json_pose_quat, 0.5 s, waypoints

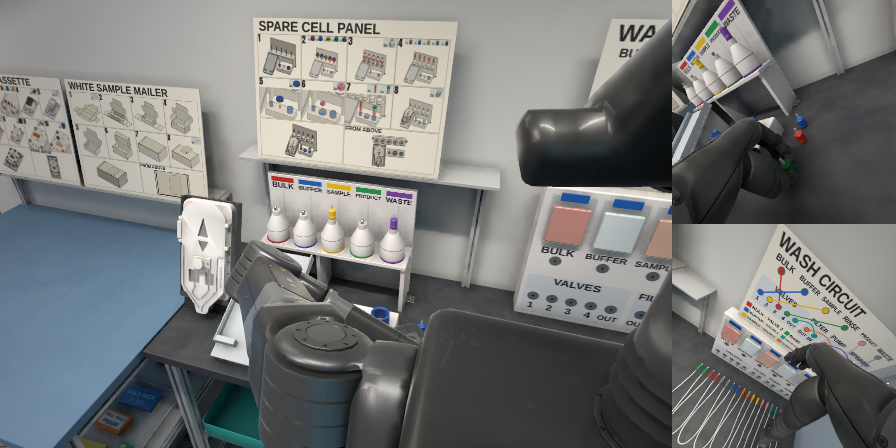R 449 -229 1344, -1 0 -100, 100 0 -1, 96, tips 15 -12 123, 21 106 124, 4 106 125, -13 107 122, -28 104 102. L 424 188 840, 30 2 -95, -82 -50 -27, 10, tips 15 -30 125, 24 -55 126, 6 -56 125, -10 -41 66, -21 -39 60. Base. Camera -209 125 1567, 80 28 -53, 32 -95 -2
{"right": {"position": [0.449, -0.229, 1.344], "rotation": [0.003, -0.707, -0.707, 0.001], "gripper": 0.096, "thumb": [0.015, -0.012, 0.123], "index": [0.021, 0.106, 0.124], "middle": [0.004, 0.106, 0.125], "ring": [-0.013, 0.107, 0.122], "little": [-0.028, 0.104, 0.102]}, "left": {"position": [0.424, 0.188, 0.840], "rotation": [0.087, -0.857, 0.493, -0.126], "gripper": 0.010, "thumb": [0.015, -0.030, 0.125], "index": [0.024, -0.055, 0.126], "middle": [0.006, -0.056, 0.125], "ring": [-0.010, -0.041, 0.066], "little": [-0.021, -0.039, 0.060]}, "base": [0.000, 0.000, 0.000]}

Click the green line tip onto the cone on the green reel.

{"right": {"position": [0.449, -0.228, 1.344], "rotation": [0.002, -0.707, -0.707, 0.001]}, "left": {"gripper": 0.000, "thumb": [0.016, -0.041, 0.122], "index": [0.023, -0.052, 0.124], "middle": [0.006, -0.053, 0.124], "ring": [-0.010, -0.041, 0.061], "little": [-0.021, -0.040, 0.055]}}
